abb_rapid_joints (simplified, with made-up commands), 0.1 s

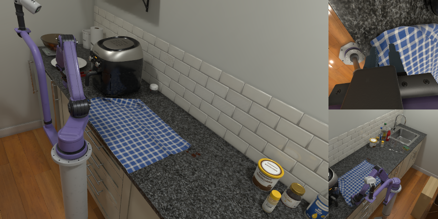R joints -54 -29 29 112 -36 46 30, 216 445 63, 42 -7 -90, 89 -16 43, 24. Camera -245 -765 809, 60 60 -53, 77 -62 16
MoveAbsJ [-53.7,-28.8,29.3,111.8,-36.2,46.1,29.7], v10, fine, tool0;
g_MoveTo 24.3;

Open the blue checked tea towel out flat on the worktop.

MoveAbsJ [-52.4,-28.3,27.7,112.2,-32.8,45.2,24.8], v80, fine, tool0;
